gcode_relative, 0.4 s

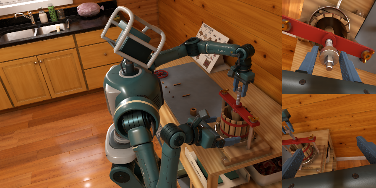R 353 -330 439, 87 39 -31, 41 -91 0, 110. L 534 43 327, 0 0 -100, -40 92 0, 44. Base. Camera 131 -982 1047, -6 83 -55, 99 0 -10

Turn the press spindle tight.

T2 G91 G1 X-0.1 Y0.1 Z-0.3 A0.1 B0.0 C48.8 S44.1
